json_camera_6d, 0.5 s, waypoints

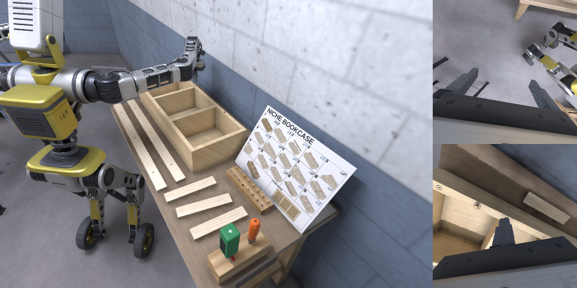R -121 -361 1365, 0 75 66, 95 20 -22, 0. L -865 -368 1216, 0 75 67, 45 60 -67, 110. Base. Camera 810, 1 -75 -66
{"right": {"position": [-0.121, -0.361, 1.365], "rotation": [0.297, -0.633, 0.715, 0.955, 0.199, -0.220], "gripper": 0.000}, "left": {"position": [-0.865, -0.368, 1.216], "rotation": [0.895, -0.293, 0.335, 0.445, 0.597, -0.667], "gripper": 0.110}, "base": [0.000, 0.000, 0.000]}

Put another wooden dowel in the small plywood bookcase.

{"right": {"position": [-0.101, -0.335, 1.349], "rotation": [0.378, -0.615, 0.693, 0.926, 0.255, -0.278], "gripper": 0.000}, "left": {"position": [-0.865, -0.367, 1.217], "rotation": [0.895, -0.293, 0.335, 0.445, 0.597, -0.667], "gripper": 0.110}, "base": [0.000, 0.000, 0.000]}
